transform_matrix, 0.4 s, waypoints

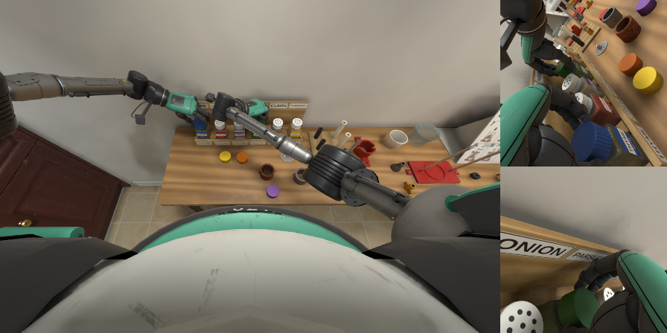R 522 -32 917, 4 -27 -96, 74 -64 21, 40, tips 16 18 124, 25 72 125, 7 75 125, -10 42 56, -22 42 51. L 519 202 919, 18 -23 -96, 14 97 -20, 41, tips 16 -18 124, 24 -73 125, 6 -75 125, -10 -43 56, -22 -42 51. Base. Head 0 63. Camera 68 2 1433, 44 0 -90, 0 -100 0
right matrix: 0.671 0.740 0.037 0.522 0.719 -0.638 -0.274 -0.032 -0.179 0.211 -0.961 0.917; gripper: 0.040; thumb: 0.016 0.018 0.124; index: 0.025 0.072 0.125; middle: 0.007 0.075 0.125; ring: -0.010 0.042 0.056; little: -0.022 0.042 0.051
left matrix: -0.973 0.145 0.181 0.519 0.102 0.968 -0.228 0.202 -0.209 -0.204 -0.957 0.919; gripper: 0.041; thumb: 0.016 -0.018 0.124; index: 0.024 -0.073 0.125; middle: 0.006 -0.075 0.125; ring: -0.010 -0.043 0.056; little: -0.022 -0.042 0.051
base: 0.000 0.000 0.000
head: -0.002 1.100

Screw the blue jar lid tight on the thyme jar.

right matrix: 0.707 0.707 0.022 0.521 0.684 -0.675 -0.278 -0.034 -0.182 0.211 -0.960 0.918; gripper: 0.025; thumb: 0.019 0.048 0.116; index: 0.023 0.059 0.122; middle: 0.006 0.060 0.120; ring: -0.011 0.042 0.056; little: -0.021 0.041 0.052
left matrix: -0.969 0.185 0.166 0.519 0.143 0.961 -0.236 0.199 -0.203 -0.205 -0.957 0.919; gripper: 0.026; thumb: 0.017 -0.047 0.117; index: 0.022 -0.060 0.122; middle: 0.005 -0.060 0.120
